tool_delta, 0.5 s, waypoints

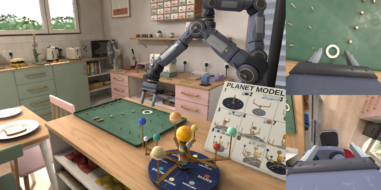R 423 70 1430, 0 100 0, 48 0 88, 110. L 16 411 1184, -27 91 -30, -74 0 67, 74. Base. Camera 1317, -1 29 96, 100 3 0

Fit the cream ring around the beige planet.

R500500500500500500500 L484499543 B500500500
